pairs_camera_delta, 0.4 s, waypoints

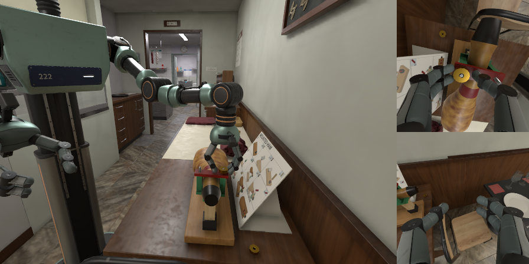R -255 72 313, 78 60 -17, -36 21 -91, 52, tips 0 -36 145, 12 34 147, -12 34 147. L 78 117 596, -2 95 30, -100 1 -8, 32, tips 0 25 146, 12 -24 147, -12 -24 146. Base. Camera 556, 1 -95 -30

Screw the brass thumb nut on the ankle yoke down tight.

R: position x=+0 y=+0 z=+0 grip=+1 thumb thumb_x=+0 thumb_y=+0 thumb_z=+0 index index_x=+0 index_y=+0 index_z=+0 middle middle_x=+0 middle_y=+0 middle_z=+0 | L: position x=+0 y=+1 z=-2 rotation rx=+0.7 ry=-49.5 rz=-15.7 grip=+1 thumb thumb_x=+0 thumb_y=+0 thumb_z=+0 index index_x=+0 index_y=+0 index_z=+0 middle middle_x=+0 middle_y=+0 middle_z=+0 | base forward=+0 left=+0 turn_left=+0.0
